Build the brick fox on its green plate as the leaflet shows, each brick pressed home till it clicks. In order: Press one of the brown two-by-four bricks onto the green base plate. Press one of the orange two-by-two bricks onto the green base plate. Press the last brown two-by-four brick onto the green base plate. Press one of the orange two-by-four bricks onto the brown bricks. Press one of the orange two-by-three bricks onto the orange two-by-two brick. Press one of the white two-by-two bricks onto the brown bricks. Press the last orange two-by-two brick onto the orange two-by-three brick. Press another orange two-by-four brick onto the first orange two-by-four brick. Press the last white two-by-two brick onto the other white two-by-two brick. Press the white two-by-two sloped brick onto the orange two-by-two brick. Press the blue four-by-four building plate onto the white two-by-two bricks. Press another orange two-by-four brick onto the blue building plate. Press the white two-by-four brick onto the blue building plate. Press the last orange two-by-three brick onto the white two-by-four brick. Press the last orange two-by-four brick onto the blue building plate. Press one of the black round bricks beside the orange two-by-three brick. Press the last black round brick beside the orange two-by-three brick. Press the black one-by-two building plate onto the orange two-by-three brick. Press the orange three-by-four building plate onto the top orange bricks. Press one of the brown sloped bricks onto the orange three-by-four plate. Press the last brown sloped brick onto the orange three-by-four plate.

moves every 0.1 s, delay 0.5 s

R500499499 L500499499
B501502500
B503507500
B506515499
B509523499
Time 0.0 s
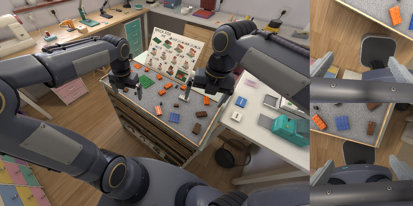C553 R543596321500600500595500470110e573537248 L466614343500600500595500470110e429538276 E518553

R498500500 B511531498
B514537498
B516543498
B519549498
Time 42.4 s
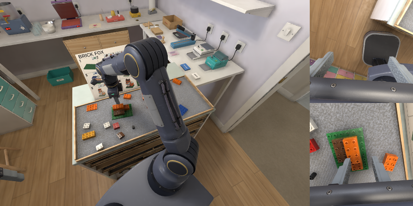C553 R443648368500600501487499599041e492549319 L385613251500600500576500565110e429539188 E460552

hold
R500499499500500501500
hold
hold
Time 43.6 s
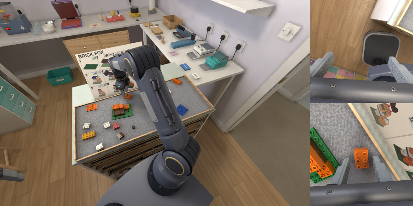C553 R448657387500600500513500599045e488560330 L385613250500600500576500565110e429539188 E460552

hold
R500499499501500500469
hold
R501499499500500500500
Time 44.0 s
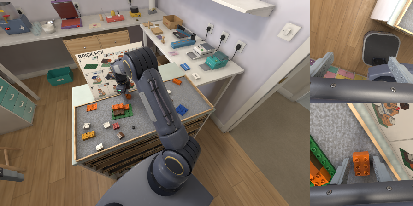C553 R448664387500600500514500599045e487563332 L385613250500600500576500565110e429539188 E460552

hold
hold
hold
R501493500
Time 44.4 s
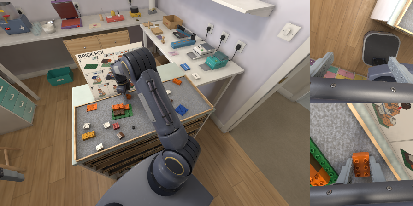C553 R448665387500600500514500599030e485563332 L385614250500600500576500565110e429539188 E460552

R501485498500499500500
R503473486500494500500
R506466471500488500500
R508466456500481500500
R510473447500477500500
R509488455500481500500
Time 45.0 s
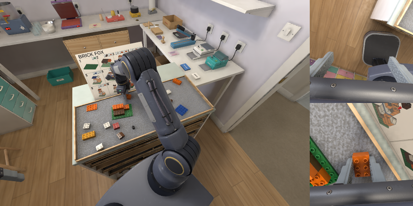C553 R449664387500600500514500599030e486563332 L385614250500600500576500565110e429539188 E460552

R507501471499488499500
R503506486499494499500
hold
hold
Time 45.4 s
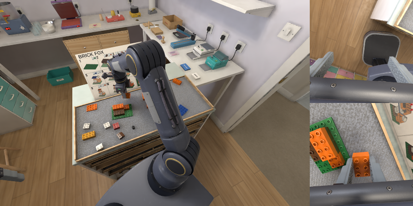C553 R450651376500600501497499600030e493552324 L385614250500600500576500565110e429539188 E460552

hold
R501509500
R501518500500499500500
R501520499
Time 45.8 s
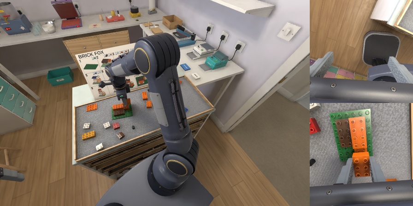C553 R453650363500600500477500597030e499546318 L385614251500600500576500565110e429539188 E460552

R500514499
R499508499
hold
R500501499
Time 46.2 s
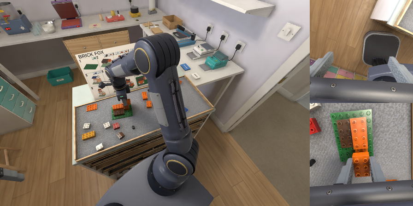C553 R453651363500600500477500597030e499547318 L385614251500600500576500565110e429539188 E460552

R501501499
R501502500
R501502501
R500504500
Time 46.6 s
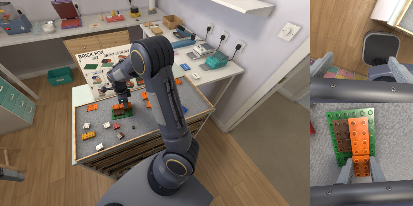C553 R453657362500600500476500597030e496549320 L385614251500600500576500565110e429539188 E460552

R500507499
R500507499
R501508499
hold
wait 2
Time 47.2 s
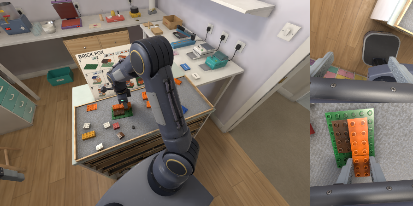C553 R452658363500600500476500597030e496549321 L385614251500600500576500565110e429539188 E460552

R501504499
R501500499500500500511
R501499499
hold
hold
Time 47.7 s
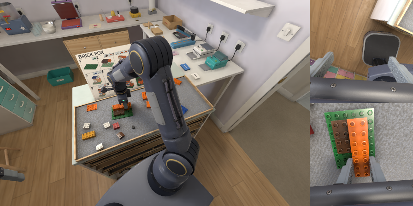C553 R452658363500600500476500597030e495549321 L385614251500600500576500565110e429539189 E460552

R501497499
R501488500
R500479499
R495472496
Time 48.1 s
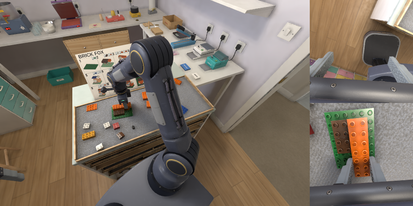C553 R452658363500600500476500597037e496549321 L385614251500600500576500565110e429539188 E460552

R487472491500501500504
R470481480500502500500
R455492471500503500500e474503486
R448502466500504500500e465507486
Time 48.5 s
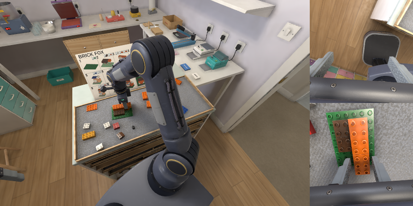C553 R453655362500600500476500597041e497548320 L385614251500600500576500565110e429539188 E460552

R448507467500504500500e464511487
R448509466500504501500e463514487
R447510466500504501500
R448509467500503501500
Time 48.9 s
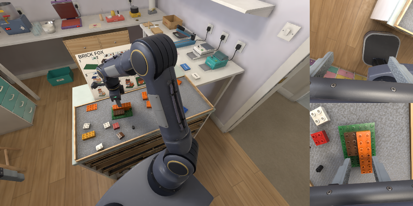C553 R443646357500600500478500598043e497546316 L385614251500600500576500565110e429539188 E460552

R452509469500503500500
R463507475500503500500
R474505482500502501500
R488502492
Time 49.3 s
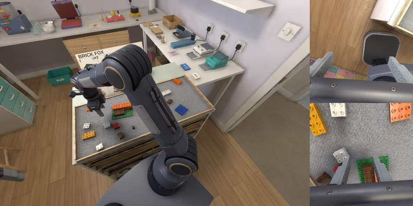C553 R421649343500600500484500599045e482550310 L385614251500600500576500565110e429539188 E460552

hold
hold
hold
hold
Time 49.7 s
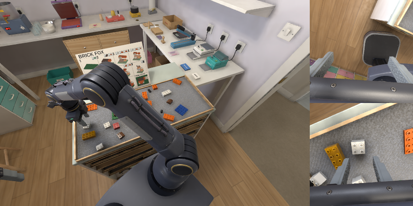C553 R403653331501600500488500599045e468558304 L385614251500600500576500565110e430539188 E460552

hold
R502499501
hold
hold
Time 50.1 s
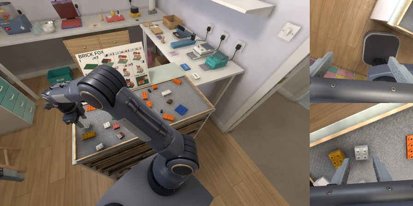C553 R400653330500600500489500599045e466560304 L385614251500600500576500565110e430539188 E460552

hold
R501508500500501500500
R500517500
R500523500
R501522500
R502518500
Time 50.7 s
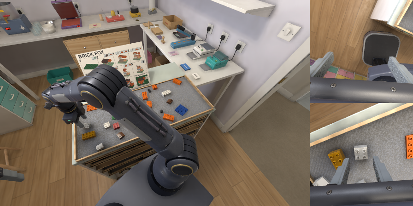C553 R400653330500600500489500599045e466559304 L385614251500600500576500565110e430539188 E460552

R502513500500500500460
R501507500500500500460
R501503500500500500460
hold
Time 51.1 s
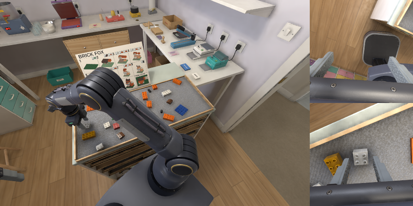C553 R400660330500600500489500599045e464562304 L385614251500600500576500565110e430539188 E460552

hold
R501499500500500501466
hold
R501499499500500500500
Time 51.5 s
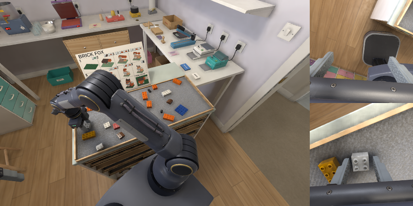C553 R400665330500600500490500599045e462565305 L385614251500600500576500565110e430539188 E460552

hold
hold
hold
R501493500
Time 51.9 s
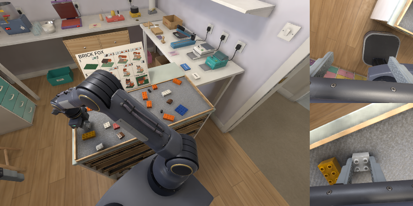C553 R400665330500600500490500599030e462565305 L385614251500600500576500565110e430539188 E460552

R503485501500501500500
R509474504500508500500
R519468509500516500500
R529471514500526500500e521478494
R538479518500535500500e522478493
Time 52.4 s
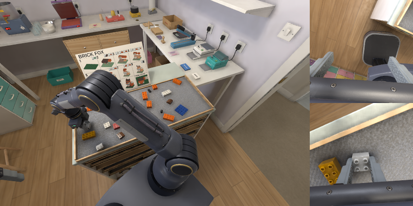C553 R400665330500600500490500599030e462565305 L385614251500600500576500565110e430539188 E460552

R542488520500540500500e521481495
R543493521500540500500e519485497
R544496521500541500500e517487497
R543497520500540500500
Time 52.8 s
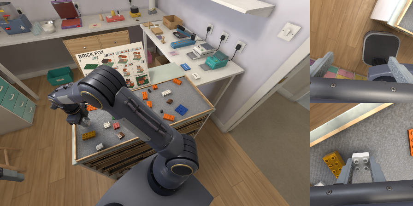C553 R403656332500600500501500600030e467559304 L385614251500600500576500565110e430539188 E460552

R542497520500539500500
R541498520500538500500
R533501516500530500500
R522504510500520499500
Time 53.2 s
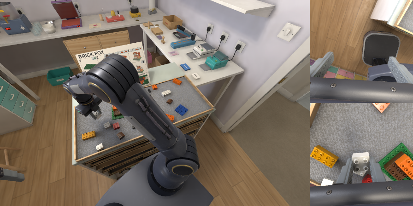C553 R420650340500600500553500585030e476551302 L385614251500600500576500565110e430539188 E460552

R512503505500511499500
hold
hold
hold
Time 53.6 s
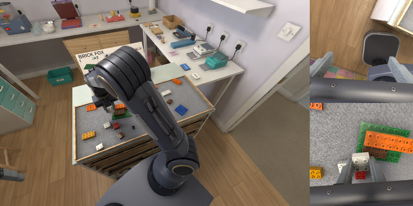C553 R437649349500600500591500542030e482547302 L385614251500600500576500565110e429539188 E460552

hold
hold
R500500499
hold
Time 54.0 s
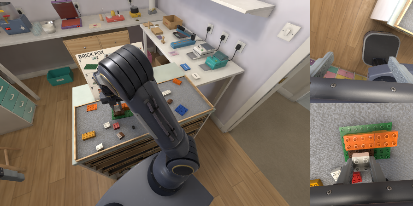C553 R443651352500600500597500523030e483546302 L385614251500600500576500565110e429539188 E460552

R500499499
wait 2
R501509500
R502518500
R502520500
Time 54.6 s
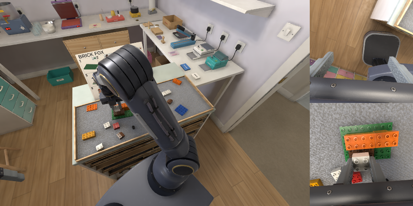C553 R443651351501600500597499524030e483546302 L385614251500600500576500565110e429539188 E460552

R501515500
R501508501
R501503502
R500502501
R500501499
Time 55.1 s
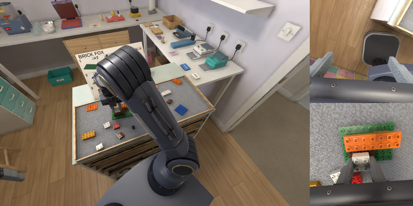C553 R443654352501600500597499524030e481548303 L385614251500600500576500565110e429539188 E460552

R501501499
R502502500500500501500
R502504500
R501506501
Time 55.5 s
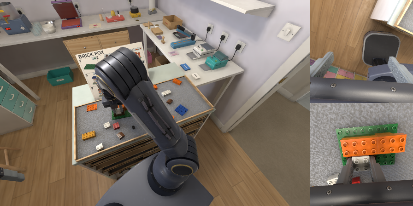C553 R443658352500600500597500524030e479549305 L385614251500600500576500565110e429539188 E460552

R501508500
R501509500
R501509500
hold
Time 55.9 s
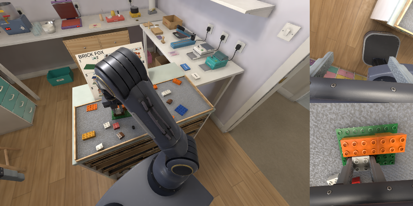C553 R443659352500600500597500524030e479549305 L385614251500600500576500565110e429539188 E460552

hold
R501504500
R501500500500500500511
R501499500
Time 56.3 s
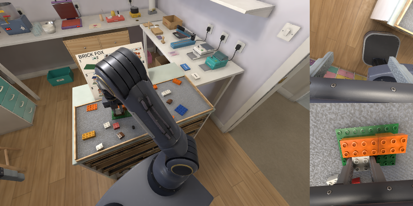C552 R442659352500600500597500523030e479550306 L385614251500600500576500565110e429539189 E460552

hold
hold
hold
hold
R501497499
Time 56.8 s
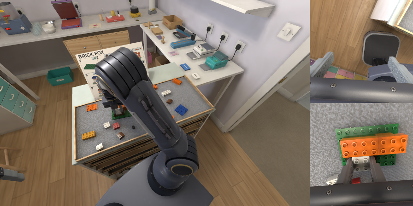C553 R443659352500600500597500523030e479550305 L385614251500600500576500565110e429539188 E460552

R501487499
R502476500e508492491
R504466503
R509464508500500500504
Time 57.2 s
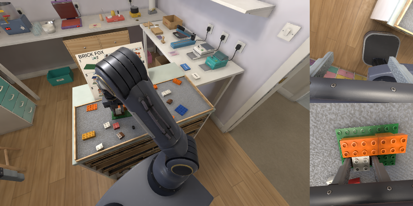C553 R443659352500600500597500523041e479550305 L385614251500600500576500565110e429539188 E460552

R524473524500499500500
R538488539500498500500
R547500548500497500500
R549507550500497500500
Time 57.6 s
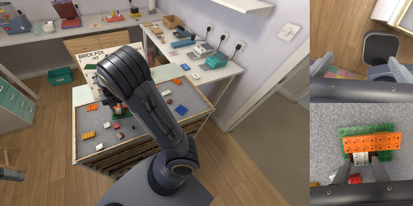C553 R443652352500600500597500524041e481548303 L385614251500600500576500565110e429539188 E460552

R549510550500497500500
R548510549e508514531
R548510549501498500500
R548510549501497500500
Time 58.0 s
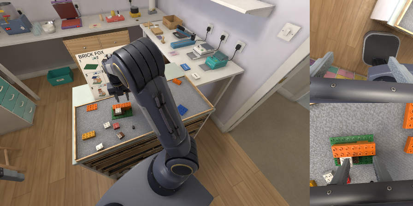C553 R454643364500600500597500525045e489544306 L385614251500600500576500565110e429539188 E460552

R548510549501497500500
R545510546500497500500
R535508536
R526506526501499500500
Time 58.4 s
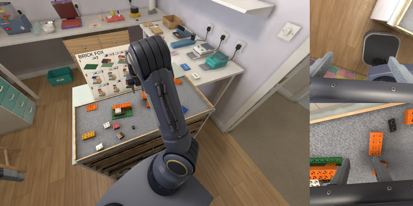C553 R474647385500600499596500529045e495548319 L385614251500600500576500565110e429539188 E460552

R513502513
hold
hold
hold
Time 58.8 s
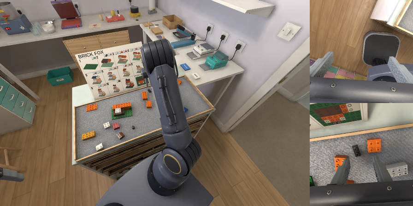C553 R493652405500600499594501533045e500557333 L385613250500600500576500565110e429539188 E460552

hold
hold
R500508498
R500517497
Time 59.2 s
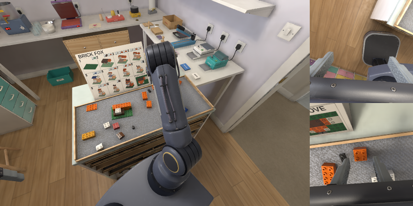C553 R498653410500600500594500534045e502561339 L385613250500600500576500565110e429539188 E460552

R500523497
R500522498
R500518499
R500512499500500500460
R500507499500500500460
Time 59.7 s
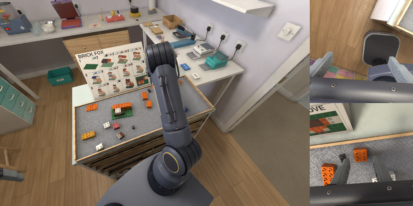C553 R498655410500600500594500534045e502561339 L385613250500600500576500565110e429539188 E460552

R500503499500500500460
hold
R501499499500500500467
hold
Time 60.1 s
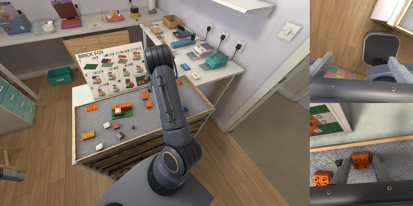C553 R498664409500600500594500534045e501565342 L385613250500600500576500565110e429539188 E460552

hold
hold
hold
hold
